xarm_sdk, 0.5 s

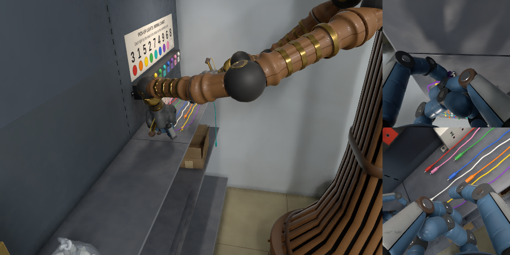R 710 9 1128, 75 -10 -65, -66 -9 -75, 0, tips 0 21 149, 20 0 179, 0 -23 104, -20 0 179. L 786 172 1023, -8 -40 -91, 70 63 -34, 0, tips 0 -24 144, 12 1 160, 0 21 100, -14 0 161. Base. Camera 399 1190 1641, 24 -84 -48, -97 -24 -5
right.set_servo_cartesian([709.7, 9.4, 1128.1, -131.0, -7.8, -90.8])
right.set_gripper_position(0)
right.move_thumb(0.0, 20.8, 148.8)
right.move_index(19.5, -0.5, 178.7)
right.move_middle(0.0, -22.7, 104.0)
right.move_ring(-19.6, -0.3, 178.8)
left.set_servo_cartesian([785.6, 172.2, 1023.1, -159.8, 13.7, 136.6])
left.set_gripper_position(0)
left.move_thumb(0.0, -23.5, 143.5)
left.move_index(12.3, 1.2, 159.7)
left.move_middle(0.4, 21.2, 100.1)
left.move_ring(-13.7, 0.3, 160.9)
base.move(0.0, 0.0, 0.0)

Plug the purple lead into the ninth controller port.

right.set_servo_cartesian([718.9, 118.6, 1086.3, -128.7, -4.4, -73.8])
right.move_thumb(0.0, 22.5, 146.6)
right.move_index(20.0, -0.7, 179.0)
right.move_middle(0.0, -22.9, 105.2)
right.move_ring(-19.5, -0.2, 178.8)
left.set_servo_cartesian([794.8, 225.8, 1022.6, -159.7, 14.7, 119.7])
left.move_thumb(0.0, -28.5, 136.5)
left.move_index(9.3, 1.6, 157.3)
left.move_middle(0.3, 21.6, 101.3)
left.move_ring(-11.3, 0.2, 159.4)
base.move(0.1, 0.1, 0.0)
